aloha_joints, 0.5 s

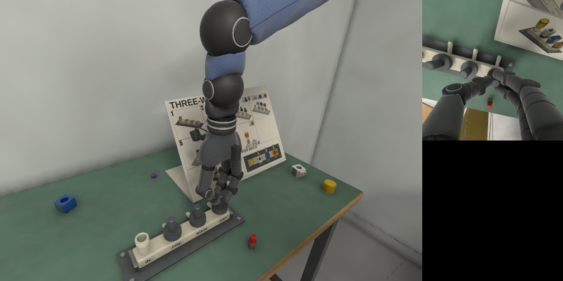R joints 104 34 -122 115 -64 1 -102, 670 -161 85, 0 0 -100, 0 -100 0, 1, tips 0 -12 176, 15 9 178, -15 14 178. Torso joints 787. Base. Camera 412 152 439, 60 -66 -45, -73 -68 2
[1.820, 0.591, -2.122, 2.009, -1.119, 0.014, -1.781, 0.01, 0.000, -0.012, 0.176, 0.015, 0.009, 0.178, -0.015, 0.014, 0.178, 0.787, 0.000, 0.000, 0.000]

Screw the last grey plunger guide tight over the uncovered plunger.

[1.764, 0.615, -2.044, 1.997, -1.183, -0.008, -0.844, 0.00, 0.000, -0.001, 0.171, 0.015, 0.001, 0.174, -0.015, 0.004, 0.174, 0.790, 0.000, 0.000, 0.000]
